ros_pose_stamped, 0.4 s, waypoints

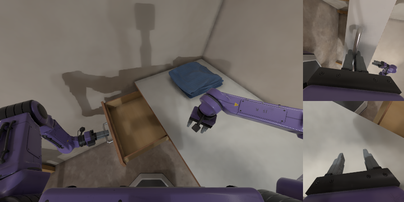R 376 -223 901, 0 0 -100, 49 87 0, 58. L 418 291 718, 44 -85 -30, 14 -26 95, 12. Base. Head 0 52. Camera 126 0 1426, 62 0 -78, 0 -100 0
right_pose: {position: {x: 0.3760, y: -0.2232, z: 0.9012}, orientation: {x: -0.251, y: -0.968, z: 0.002, w: 0.000}}
right_gripper: {position: 0.0584}
left_pose: {position: {x: 0.4180, y: 0.2915, z: 0.7178}, orientation: {x: 0.782, y: 0.191, z: 0.138, w: 0.576}}
left_gripper: {position: 0.0117}
base: {forward: 0.0000, left: 0.0000, turn_left: 0.000}
head: {pan: -0.001, tilt: 0.901}

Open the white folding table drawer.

right_pose: {position: {x: 0.3755, y: -0.2233, z: 0.9014}, orientation: {x: -0.247, y: -0.969, z: 0.001, w: -0.001}}
left_pose: {position: {x: 0.4134, y: 0.3007, z: 0.7187}, orientation: {x: 0.783, y: 0.191, z: 0.141, w: 0.575}}
left_gripper: {position: 0.0000}
base: {forward: -0.0002, left: 0.0000, turn_left: 0.000}
head: {pan: 0.000, tilt: 0.901}
